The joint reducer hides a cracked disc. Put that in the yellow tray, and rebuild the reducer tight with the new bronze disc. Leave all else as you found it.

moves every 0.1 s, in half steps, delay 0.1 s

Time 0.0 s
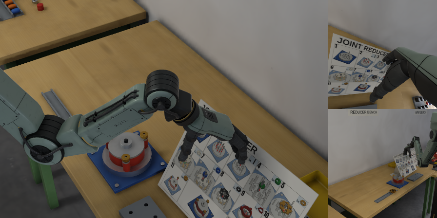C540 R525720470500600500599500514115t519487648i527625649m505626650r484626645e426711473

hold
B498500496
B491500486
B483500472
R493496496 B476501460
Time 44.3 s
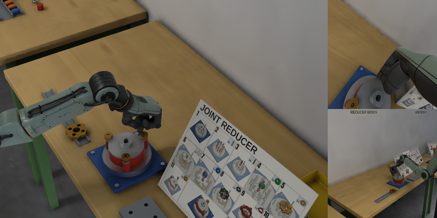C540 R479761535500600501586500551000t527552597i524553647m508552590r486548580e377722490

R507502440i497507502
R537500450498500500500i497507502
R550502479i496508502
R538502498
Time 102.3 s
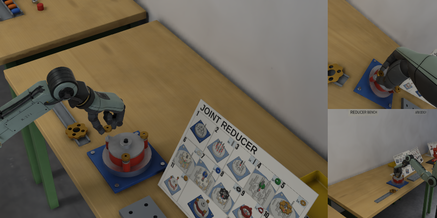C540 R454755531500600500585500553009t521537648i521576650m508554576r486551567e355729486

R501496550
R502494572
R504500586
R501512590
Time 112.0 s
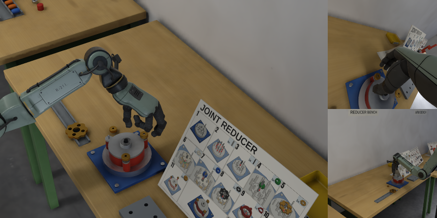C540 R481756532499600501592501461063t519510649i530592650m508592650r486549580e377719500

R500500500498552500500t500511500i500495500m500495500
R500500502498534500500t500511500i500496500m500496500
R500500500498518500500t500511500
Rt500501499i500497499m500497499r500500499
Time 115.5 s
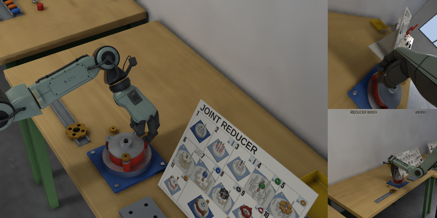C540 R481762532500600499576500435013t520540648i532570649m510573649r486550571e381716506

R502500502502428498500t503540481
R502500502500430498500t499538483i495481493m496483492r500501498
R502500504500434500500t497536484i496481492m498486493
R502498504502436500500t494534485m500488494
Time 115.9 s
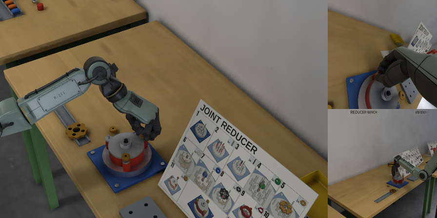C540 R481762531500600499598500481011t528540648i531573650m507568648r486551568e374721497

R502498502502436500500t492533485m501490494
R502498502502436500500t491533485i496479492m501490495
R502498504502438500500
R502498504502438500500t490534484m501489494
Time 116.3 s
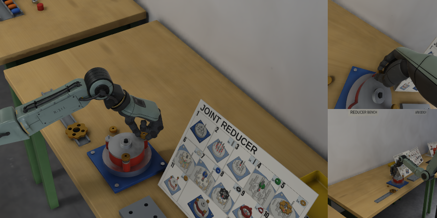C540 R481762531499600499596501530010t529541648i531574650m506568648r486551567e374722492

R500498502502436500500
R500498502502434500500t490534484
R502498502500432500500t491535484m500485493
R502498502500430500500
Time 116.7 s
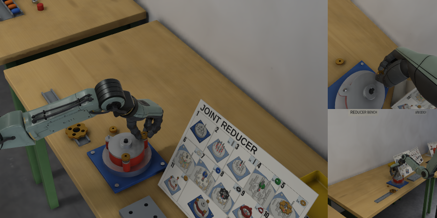C540 R481762531500600499570500571012t524541648i530573650m507571649r486551567e380720489

R504498500500430502500t496537483m500483492
R504500500500430502500
R506500500502430502500
R506498500500430502500t497536484i498482493
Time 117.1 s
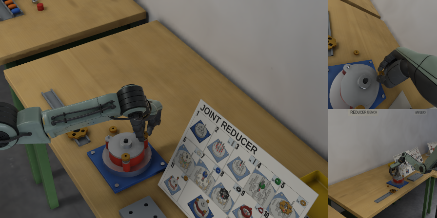C540 R481762532501600499524500597013t520540648i530571650m506571650r486551567e394712488

R504498502500452502500
R504498502500480502500
Rt498535485i496485494m501484492
hold
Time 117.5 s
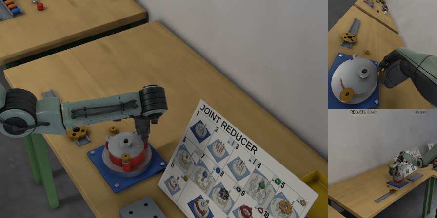C540 R481762531501600500488500599012t518540648i532570649m506572650r486551567e405703489

Rt500530488i496487495m500485493
Rt501514496i499494498m499492497
Rt502500500i501500500m499499500
Rt501500500m499500500
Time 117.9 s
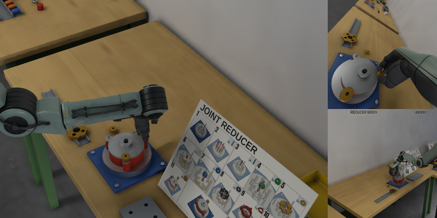C540 R481762531501600500488500599013t516539648i532571650m507573650r486551567e405703489

Rt501500500i500501500m500501500
Ri499501500
Rt500500499i499502500m500502500
Rt500496499i499506500m500505500r500499502
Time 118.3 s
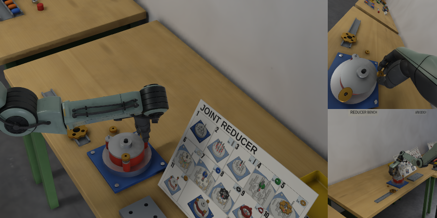C540 R482762532501600500488500599018t518536649i533573650m507574650r486551567e405702489

Rt501492499i499510499m500509500r500498506
Rt501493500i498510499m501507500r500499506
Rt501497501i499504500r500499507
Rr500499506
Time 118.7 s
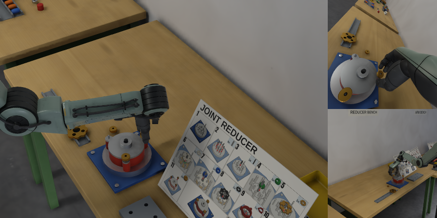C540 R482762532500600500488500599035t519529648i531584649m508582650r486550573e405702489

Ri500498501r500499505
hold
hold
hold
R500500500500530500500t501498500i500502500m500502500
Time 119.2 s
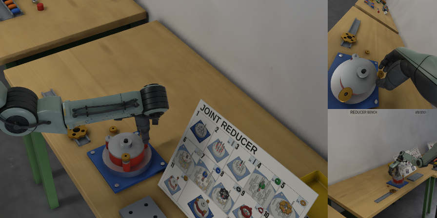C540 R482762532500600500488500599034t519530649i531582650m508582650r486548579e405702489

R500500500500562500500i500503500
R496502500500572500500r500500501
R496500500500572500500
R498500502500570500500
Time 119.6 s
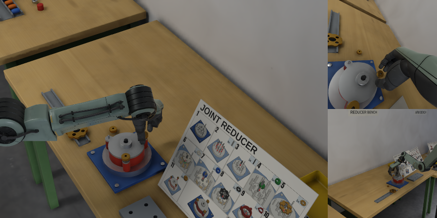C540 R482762532500600500525501597038t520528649i531585650m508584650r486548579e394711488

R500502502500568498500
R500502502500568498500
R498500502500566500500
R498500500498564500500
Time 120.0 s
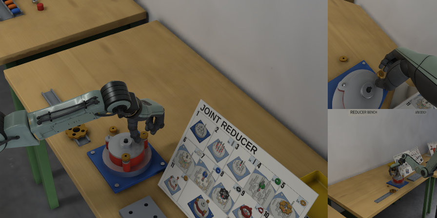C540 R481762532499600500571500571038t520528649i531585650m508584650r486548580e381720489

R500500502498562498500
R500502502498562498500
R500502502498562500500
R500500502500562500500
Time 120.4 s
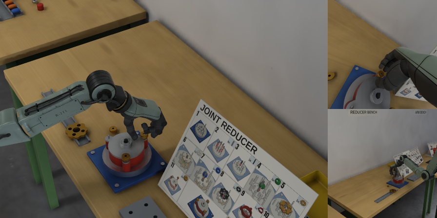C540 R481762532499600500596501529038t520528649i531585650m508584650r486548580e374722492

R500500502498564498500
R500500502498566500500
R500500502498568500500
R502500502498570500500
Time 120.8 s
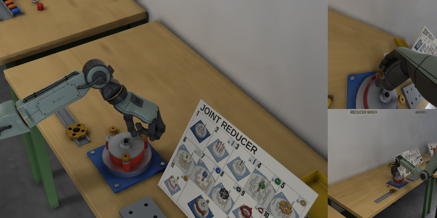C540 R481762532499600501598501481038t520528649i531585650m508584650r486548580e374721497

R502500502498562500500t500503500i500497500m500497500
R500500500498534500500t500507500i500493500m500494500
R498500500498510500500t500510500i500490500m500491500
Rt500511500i500489500m500490500
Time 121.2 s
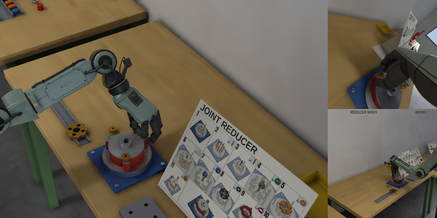C540 R481762532500600501582500443035t520529649i531583650m508583650r486548580e380717504

Rt500506500i500494500m500494500
Rt500499500i500498500
Rt501514495i499492497m500494496r500500499
R500500500t503532488i497484494m499485493r500500496
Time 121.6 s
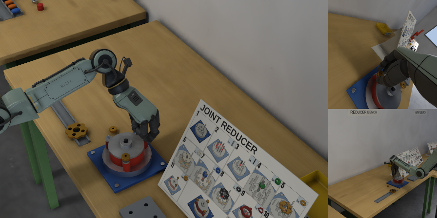C540 R481762532500600500582500442018t520537650i531574651m508574651r486548580e380717504

Rt506545478i496477490m499479489
Rt507547475i496476489m499478488r500500496
Rt506546476r500500497
Rt506545477i495477490m497478489r500500497
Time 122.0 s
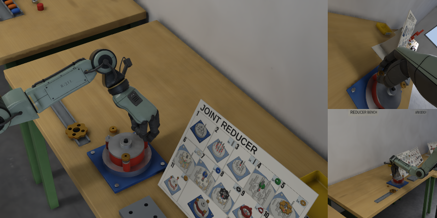C540 R481762532500600500582500442013t520540648i532572650m509573649r486549576e380717504

Rt505543478i494479491m496479489r500501497
Rt505539481i495481492m499481491r500501497
Rt504536483m503485492r500501497
R502498498500492500500t503535485i498481493m501485493r500501497
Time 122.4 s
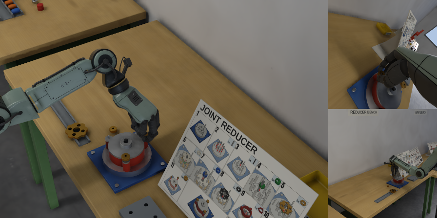C540 R481762532500600500582500442012t521540648i530572650m506571649r486549572e380717504

R502498498500464500500t502534485i497482493m500485493r500501497
R502498496500440500500m500486493r500501498
R502498496500434500500t501532486i496483493r500501499
R502498494502434500500r500501499
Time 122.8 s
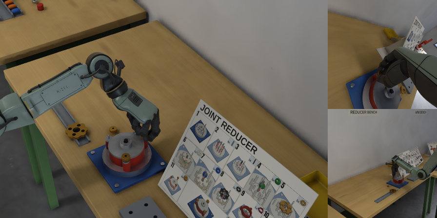C540 R481762532500600499593500464013t522540648i531572650m507571649r486551568e376720500

R502498496502434500500
R502498496500436500500t501534485
R502498496502436498500
R502498496502436498500
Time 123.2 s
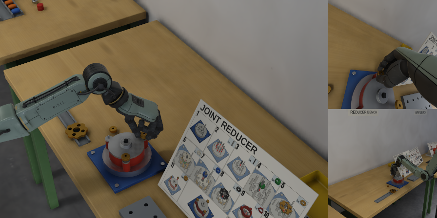C540 R481762532499600499599501513013t522540648i531572650m507571649r486552567e374722494

R502498496500438500500
R502498496500438500500
R502498498502436500500t500534485i496481493m500485493
R502498498502434500500
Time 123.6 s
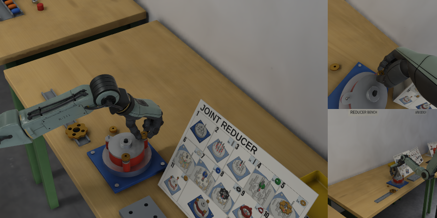C540 R481762532500600499582501558013t522540648i531572650m507571649r486552567e377721490

R502498498502432500500
R502498498500430500500
R502498498500430502500
R502498498500428502500
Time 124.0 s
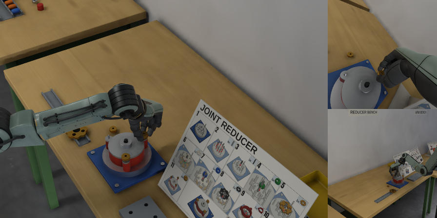C540 R481762531501600499542500591013t521540648i531573650m507572649r486552567e388716488

R502498498500428500500
R502498498502440500500
R502498498502468502500t499533485
hold
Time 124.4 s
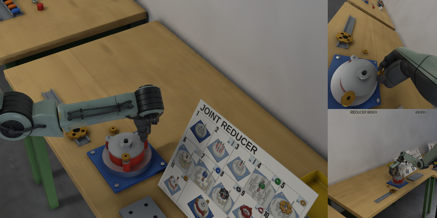C540 R481762531501600500492500600013t521540648i531573650m507572649r486552567e403704489

hold
Rt499529488i497483494m500487494
Rt500512496i499493498m500494498
Rt501500500i500501500m500499500
Rt500499500m501500500
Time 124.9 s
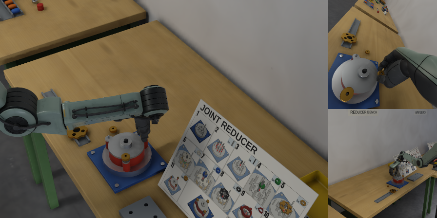C540 R481762531500600500489500599013t520540648i531573650m506572650r486552567e405702489

Rm500500499
Rt500500499i499500499m500501499
Rt500498500i499501500m500502500
Rt499494500i499505500m500506500r500499502
Rt499492500i500508499m501510500r500499506
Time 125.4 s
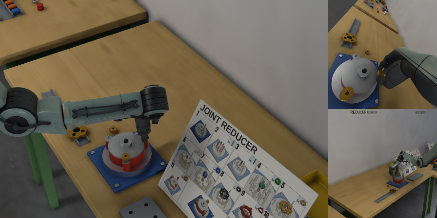C540 R481762531500600500489500599019t521538648i531576650m507575649r486552567e405702489

Rt499494500i500508499m501507500r500499506
Ri500503500m501502500r500499507
Rt500499501i500499501r500499506
Rr500498505
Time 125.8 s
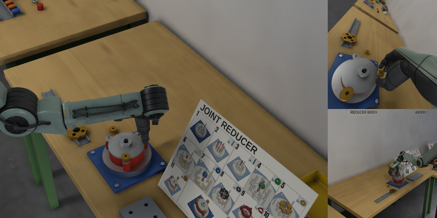C540 R482762531500600500489500599034t520530648i530584650m508583650r486550574e405702489

hold
hold
R500488500r500500501
R498476500
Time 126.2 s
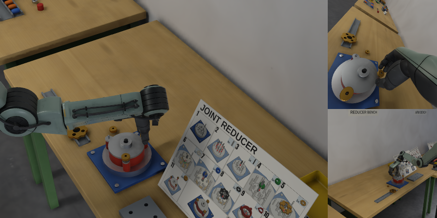C540 R482762531500600500489500599033t520530649i530582650m508582649r486548579e405702489

R496466498498504500500
R492464492498510500500
R485476481500526500500
R474492469500542500500
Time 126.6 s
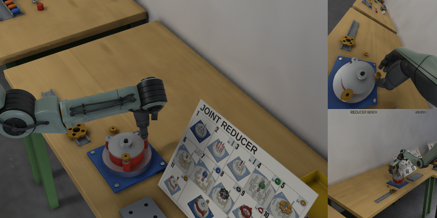C540 R481755530500600499492501600033t520530649i530582650m508582649r486548580e403704489

R464498462500550500500
R462498460500556500500
R460500456500560500500
R458500454500566500500
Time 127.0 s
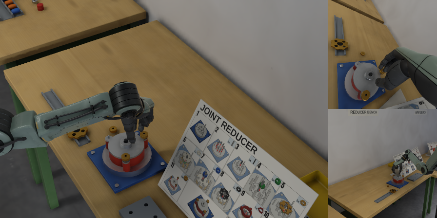C540 R474753523500600499529500596033t520530649i530582650m508582649r486548580e387717484

R456500450500570502500
R458498452500564500500
R462498460500556500500
R473500473500540500500
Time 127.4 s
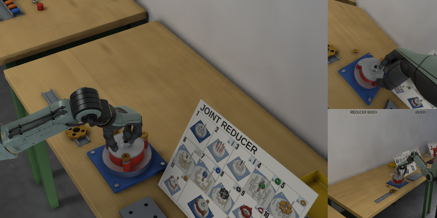C540 R465753512500600500572500570033t520530649i530582650m508582649r486548580e366726481

R485502483498524500500
R494502492498512502500
hold
hold
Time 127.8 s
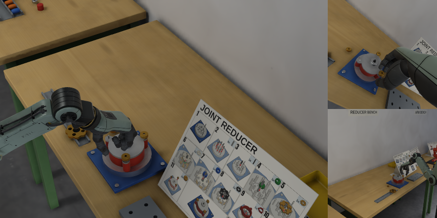C540 R461753508500600500585500552033t520530649i530582650m508582649r486548580e358728481

hold
hold
Rt514507500i501511501m501505502r500500501
Rt544526492i503540497m501519505r500497516
Rt559549475i503565484m500559500r497526553
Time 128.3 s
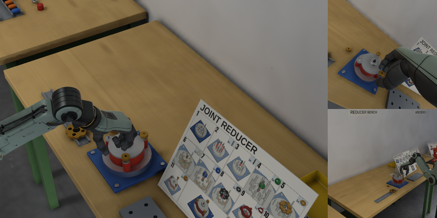C540 R461753508500600500585500553034t523531649i531585651m508583650r486548580e359728481

Rt545565456i502569469m498578484r493586557
Rt504569448i501546471m497568472r492620516
Rt487546463i500520483r495594479
Rt486521483i500507492m499512490
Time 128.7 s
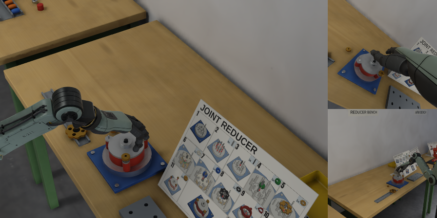C540 R461753508500600500585500553044t586602605i534664624m507665638r479631643e359728481

Rt494503499i497495506m499496504r500508493
Rt498485511i490459529m499454522r500484513
Rt490468516i489419535m500399506r504421524
Rt477453511i494404519m502392461r508386486
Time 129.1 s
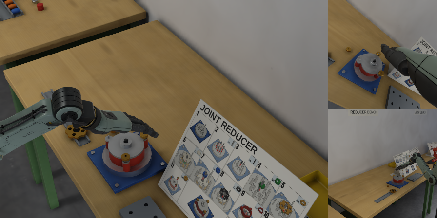C540 R461753508500600500585500553021t570619594i529657631m505661640r478666623e359728481

Rt462447496i499436503m503433441r508408445
Rt470462492i500472497
Rt483480494i500493498m501497486
Rt493497497i500498499m500499496r500499492
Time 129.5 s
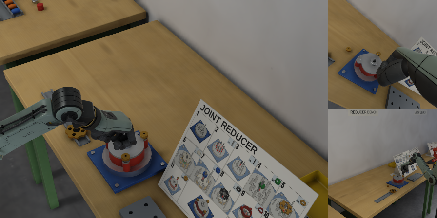C540 R461753508500600500585500553000t535559600i522567652m508553594r487549589e359728481

Rt498498499i500495499r500500495
R500508500t498499499
R500518498i500497499
R500524498i500499500
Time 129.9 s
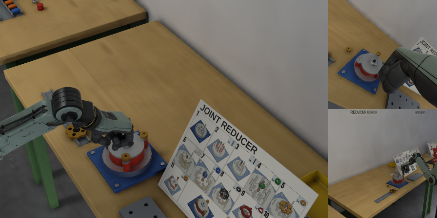C540 R461753508500600500585500553000t528553597i523559649m508552590r487548580e358728481

R500528500
R498526500
R500522498
R511514485
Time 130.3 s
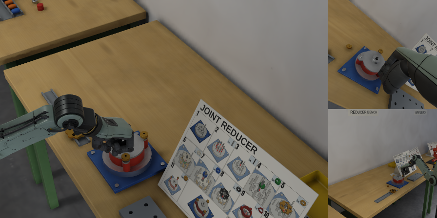C540 R461759507500600500585501553000t527553596i523558649m508552590r487548580e356729481

R521508471
R537504472
R551502481
R552498509
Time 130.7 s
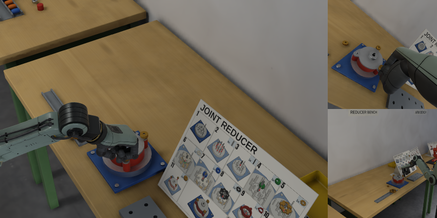C540 R465762503500600500585500553000t527553596i523557649m508552590r487548580e360728480

R542498536
R512500549i499503501
R480500549i500502501
R457498526
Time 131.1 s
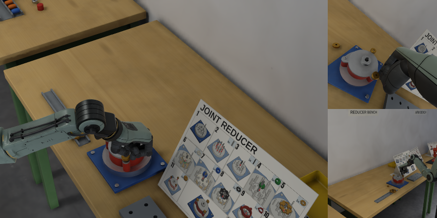C540 R474761506499600500585501553000t527553597i523558649m508552590r487548580e367726481

R446498493
R464500464i500497499
R491502447
R525500451i500498499
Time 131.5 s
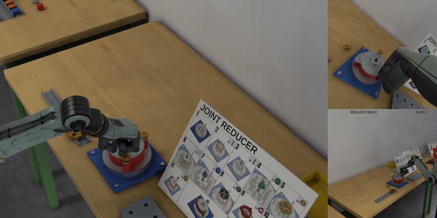C540 R464761509500600500585500553000t527553596i524559650m508552590r487548580e359728481

R550500471i499502500
R552500507i499502501
R538498538
R506498550i499503501
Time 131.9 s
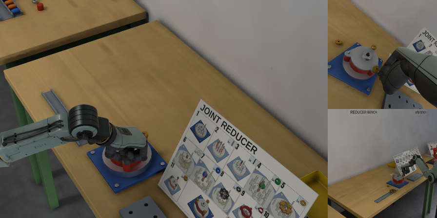C540 R472762503499600500585500553000t527552597i523556648m508552590r487548580e366726480

R474498547
R455498518
R451500488
R470502462i501496499
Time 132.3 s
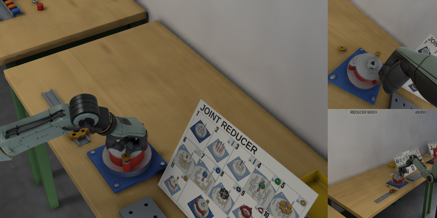C540 R468761511500600500585500553000t527553596i522562650m508552590r487548580e363727482

R495502446
R529500451i500499499
R551500479i499501500
R549500513i499503501
